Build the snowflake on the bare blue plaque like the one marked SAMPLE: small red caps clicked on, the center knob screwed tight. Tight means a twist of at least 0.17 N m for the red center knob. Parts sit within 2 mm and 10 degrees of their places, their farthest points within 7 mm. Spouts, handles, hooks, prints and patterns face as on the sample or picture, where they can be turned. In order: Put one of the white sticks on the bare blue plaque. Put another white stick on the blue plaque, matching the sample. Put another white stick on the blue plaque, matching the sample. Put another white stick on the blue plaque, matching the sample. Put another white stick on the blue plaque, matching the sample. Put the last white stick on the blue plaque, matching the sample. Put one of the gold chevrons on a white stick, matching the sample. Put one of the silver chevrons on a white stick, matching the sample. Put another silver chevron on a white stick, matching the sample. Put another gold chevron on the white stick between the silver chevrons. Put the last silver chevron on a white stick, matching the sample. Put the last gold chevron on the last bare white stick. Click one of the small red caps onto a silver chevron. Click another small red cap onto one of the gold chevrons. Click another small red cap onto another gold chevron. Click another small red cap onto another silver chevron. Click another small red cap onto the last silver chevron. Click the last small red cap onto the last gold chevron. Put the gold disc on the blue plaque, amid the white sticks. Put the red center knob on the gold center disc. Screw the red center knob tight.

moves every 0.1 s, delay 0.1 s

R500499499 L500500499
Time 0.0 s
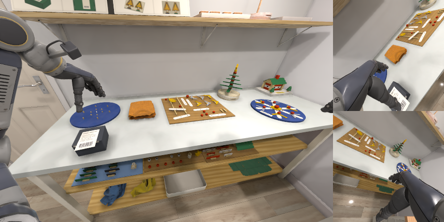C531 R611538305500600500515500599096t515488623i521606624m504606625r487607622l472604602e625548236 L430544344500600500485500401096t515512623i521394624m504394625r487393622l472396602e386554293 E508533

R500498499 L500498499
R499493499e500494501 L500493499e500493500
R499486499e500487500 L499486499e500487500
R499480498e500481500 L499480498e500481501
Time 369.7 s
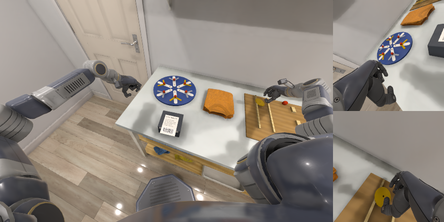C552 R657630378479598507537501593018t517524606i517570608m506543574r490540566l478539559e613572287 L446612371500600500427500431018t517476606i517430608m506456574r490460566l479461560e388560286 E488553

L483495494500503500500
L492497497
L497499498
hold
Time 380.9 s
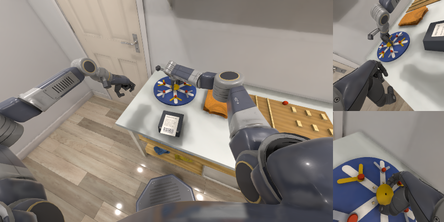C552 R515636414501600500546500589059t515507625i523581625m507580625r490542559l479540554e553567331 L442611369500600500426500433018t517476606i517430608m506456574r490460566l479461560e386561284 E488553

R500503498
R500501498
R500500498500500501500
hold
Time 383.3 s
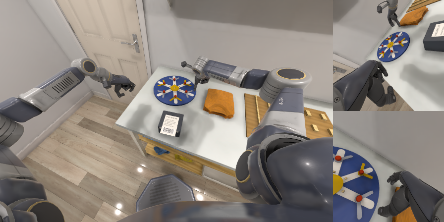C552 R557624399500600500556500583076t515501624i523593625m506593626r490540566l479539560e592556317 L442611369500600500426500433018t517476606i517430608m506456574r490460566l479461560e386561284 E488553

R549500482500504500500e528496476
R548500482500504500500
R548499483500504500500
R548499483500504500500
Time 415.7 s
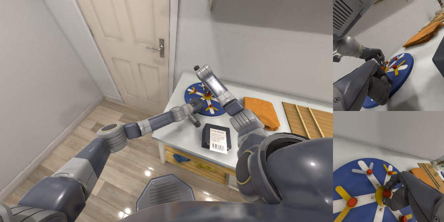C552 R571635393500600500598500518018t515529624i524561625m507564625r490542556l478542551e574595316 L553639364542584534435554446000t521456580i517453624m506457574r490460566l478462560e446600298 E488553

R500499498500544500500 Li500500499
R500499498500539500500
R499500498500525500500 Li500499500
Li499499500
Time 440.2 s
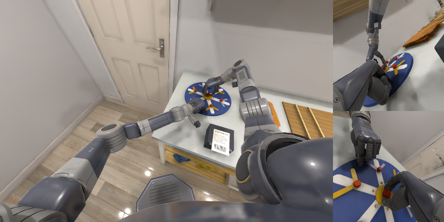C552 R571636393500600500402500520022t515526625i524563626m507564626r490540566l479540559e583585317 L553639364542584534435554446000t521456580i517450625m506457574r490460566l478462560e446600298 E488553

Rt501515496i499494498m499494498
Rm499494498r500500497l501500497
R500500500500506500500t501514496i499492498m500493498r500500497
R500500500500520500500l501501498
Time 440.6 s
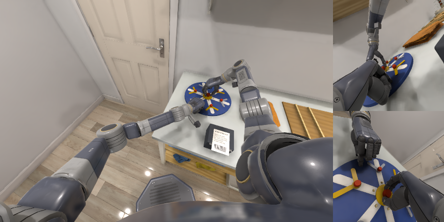C552 R571636393500600500402500521019t515529624i524562626m506564625r490540563l479540556e584586316 L553639364542584534435554446000t521456580i517450625m506457574r490460566l478462560e446600298 E488553

R500500500500531500500r500500497l500500498e516531469
R500500499500538500500
R499501500500545500500m499493497r500501497l500500498
R499501500500550500500
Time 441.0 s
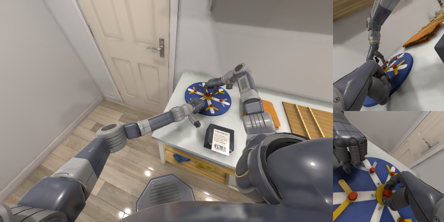C552 R571635393501600500424501565019t515529624i524562626m507564626r490540560l479540554e589600302 L553639364542584534435554446000t521456580i517450625m506457574r490460566l478462560e445600298 E488553

R499500500500551500500
R500500500500551500500r500501498l500501498
R500501500500552500500
R500501500500553500500
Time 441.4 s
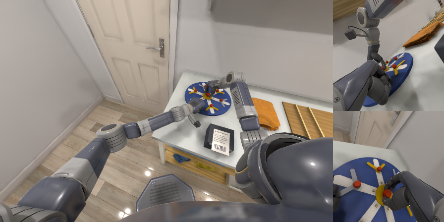C552 R571635393500600500490500599019t515529624i524562626m506564625r490541557l478541552e585610295 L553639364542584534435554446000t521456580i517450625m506457574r490460566l478462560e446600298 E488553

R500500500500554500500r500502499l500501499e481501515
R500500500499555500500
R501501500499556500500
R501501500499556499500
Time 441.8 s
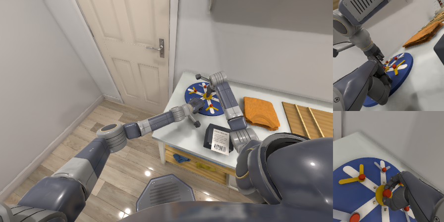C552 R571636393499600500565501576019t515529624i524562626m506564625r490543556l478542551e575609304 L553640364542584534435554446000t521456580i517450625m506457574r490460566l478462560e446600298 E488553

R501500500499556499500e471475539
R501500500500555500500
R501500500500548500500
R501500500500541500500
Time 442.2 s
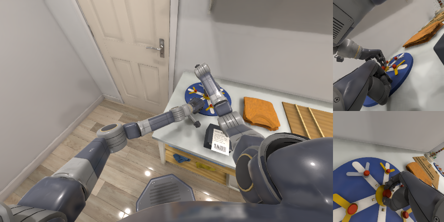C552 R572636393499600500600501504019t515529624i524561626m506563625r490543556l478542551e563598319 L553639364542584534435554446000t521456580i517449625m506457574r490460566l478462560e446600298 E488553

R501500499500536500500
R500500499500523500500
R500500499
R500500499500501500500
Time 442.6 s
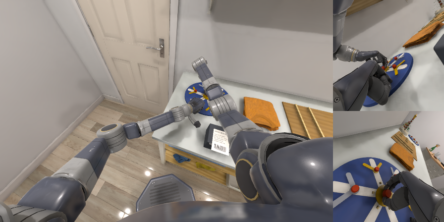C552 R572636393500600500593500462019t514529624i524561626m506564625r490543556l478542551e555588325 L553639364542584534435554446000t521456580i517450625m506457574r490460566l478462560e446600298 E488553

hold
hold
Rt502512497i498494498m500495498
Rt501504499i499498499m500498499
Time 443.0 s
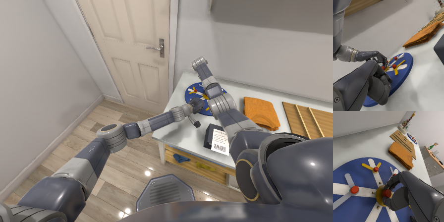C552 R572636393500600500593500462019t515529624i524562626m506564625r490543556l478542551e555588326 L553639364542584534435554446000t521456580i517450625m506457574r490460566l478462560e446600298 E488553

Rt500499500i500501500m500501500
Rt500498500i501502500m500502500
Rt500497500i500503500m500503500
Rt500497500i500503500m500503500
Ri500503500
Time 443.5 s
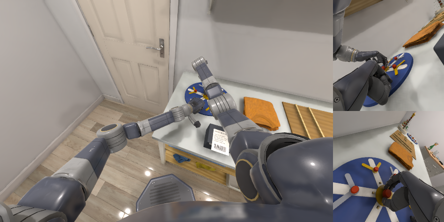C552 R571636393500600500593500463025t515526624i524565626m506567625r490543556l478542551e555588326 L553639364542584534435554446000t521456580i517449625m506457574r490460566l478462560e446600298 E488553

Rt501500500i500503500r500499502l500499501
R500500499500498500500t500501500r500498506l501498505
R501500500500486500500t500501500r500498505l501497505
R501500500500472500500r500497504l501499505
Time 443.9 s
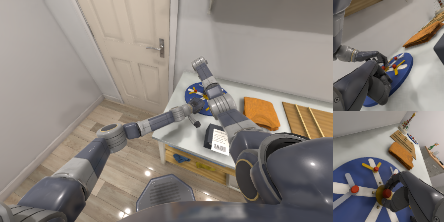C552 R571636393500600500594500466028t515525624i524568626m506568625r490541560l478540554e557591324 L553639364542584534435554446000t521456580i517449625m506457574r490460566l478462560e446600298 E488553

R500500499500464500500r500498503l500500504e526530476
R500500499500457500500r500499503
R499501500500449500500
R499500500500445500500l500500501
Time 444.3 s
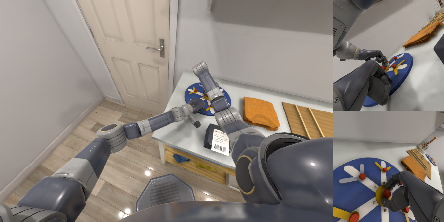C552 R572636393500600500597500524028t515525624i524568626m506568625r491539564l478539558e569604311 L553640364542584534435554446000t521456580i517449625m506457574r490460566l478462560e446600298 E488553

R499499499500445500500r500501501e530520465
R499499499500445500500
R499500500500445501500r500501501
R500500500500446501500
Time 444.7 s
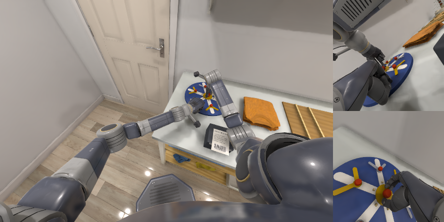C552 R571635393501600499548500588028t515525624i524568626m506568625r491540565l478539559e580610298 L553639364542584534435554446000t521456580i517449625m506457574r490460566l478462560e446600298 E488553

R503503498500447501500e521494488 Li500498500
R504502498500447501500
R503499500501447501500
R500499500500447501500
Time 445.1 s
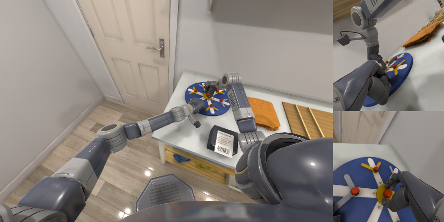C552 R571636393501600499470501595028t515525624i524568626m506568625r491540565l478539559e587606297 L553640364542584534435554446000t521456580i517450625m506457574r490460566l478462560e445600298 E488553

R499499500500447500500
R500499500501452500500
R500499500501459501500
R500499500500463501500
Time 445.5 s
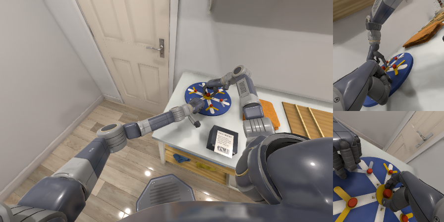C552 R571636393501600500414501551028t515525624i524568626m506568625r491540565l478539559e587593309 L553640364542584534435554446000t521456580i517450625m506457574r490460566l478462560e446600298 E488553

R500499499500472500500
R499499499500486500500
hold
hold
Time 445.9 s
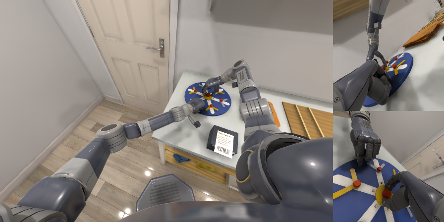C552 R571636393500600500402500520028t515525624i524568626m506568625r491540565l478539559e583584317 L553640364542584534435554446000t521456580i517450625m506457574r490460566l478462560e446600298 E488553

R501500499
hold
Rt500505500i500494500m500495500
Ri500493500
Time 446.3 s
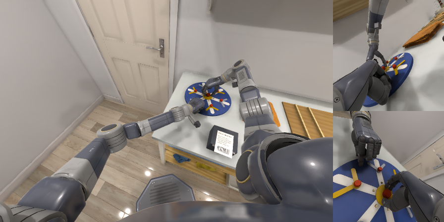C552 R571636393500600500402500520026t515526625i524567626m506567626r491540565l478539559e583584317 L553640364542584534435554446000t521456580i517450625m506457574r490460566l478462560e446600298 E488553

Rt500502500i499493500m500494500
Rt500499500i499495500m500499500
Rt501506499i499496499m500497499 Li499496500
Rt501513497i499495498m500496498r499500498l501500498
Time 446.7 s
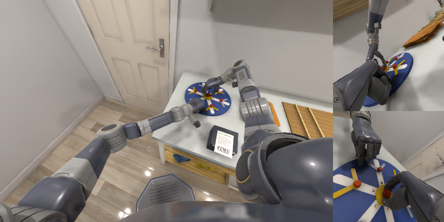C552 R571636393500600500402500520021t515526625i524562627m506564626r491540565l478539559e583584317 L553640364542584534435554446000t521456580i517450625m506457574r490460566l478462560e446600298 E488553

R500500500500503500500t501512497r500500497
R500500500500515500500r500500497l501500497
R500500500500528499500r500500497e517529471
R500500500501535500500r500500497l500500498 Li499497500
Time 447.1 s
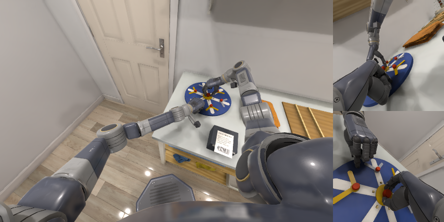C552 R571636393501600499409501541020t515528624i524563626m507564625r490540562l479540556e587591311 L553639364542584534435554446000t521456580i517449625m506457574r490460566l478462560e446600298 E488553

R500501500500542500500i499494498r500500497l500500498 Li499497500
R499500500500549500500
R499500500500552500500t500511497i499493498m499494498r500501497l500501498e490533474
R499500501500552501500t501513497i499492498l500501498
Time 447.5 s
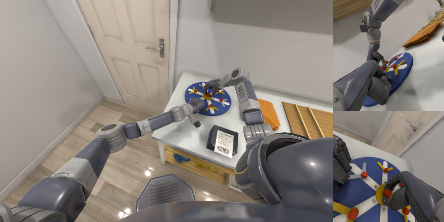C552 R571636393501600499456501590020t515529624i524563626m506564625r490540559l479540554e588605297 L553639364542584534435554446000t521456580i517449625m506457574r490460566l478462560e446600298 E488553

R500500501500553500500l500501498
R500500501500553499500r499501499l500501498
R500500500500554500500r499501499
R499503501500555500500m500494497l500501499
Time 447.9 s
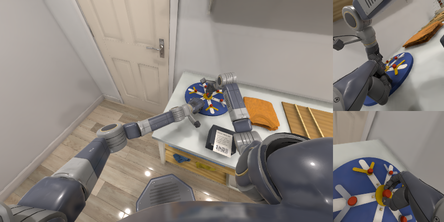C551 R572635394501600500528500596019t514528625i524561626m506564626r490542557l478541551e581611298 L553640365542584535435554446000t521456580i516448626m506457574r490460566l478462560e446600299 E488553

R500503502499486500500t501514496i499495498r500501499 L500501502500500500500
Li500500499
R499500500499486500500
hold
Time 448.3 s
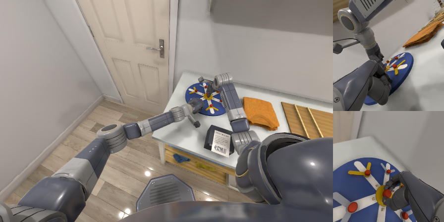C552 R572636394501600500520500598019t514529624i524561625m506564625r490542556l478542551e582611296 L553640364542584535435555447000t521456580i517450625m506457574r490460566l478462560e446600298 E488553

hold
hold
Re507496500
Re517488500 Li499496501
